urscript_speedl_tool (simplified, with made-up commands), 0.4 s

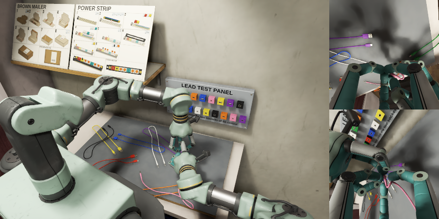R 36 670 674, -6 29 96, 2 96 -29, 20, tips 0 -18 133, 16 9 133, -16 9 133. L 35 678 693, 1 100 -9, 92 -4 -38, 0, tips 0 8 132, 7 -4 131, -8 -4 132. Base. Camera 799, -3 56 83, 100 6 0

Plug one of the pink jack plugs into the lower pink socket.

right: speedl(in_tool([0.001, -0.012, -0.027, 0.00, 0.00, 0.00]), a=5)
right: rq_move(220)
right: set_thumb([0.000, 0.000, 0.000])
right: set_index([-0.002, -0.003, 0.000])
right: set_middle([0.000, 0.000, 0.000])
left: speedl(in_tool([0.000, 0.000, 0.000, 0.00, 0.00, 0.00]), a=5)
left: rq_move(255)
left: set_thumb([0.000, 0.000, 0.000])
left: set_index([0.000, 0.000, 0.000])
left: set_middle([0.000, 0.000, 0.000])
set_base([0.000, 0.000, 0.000])
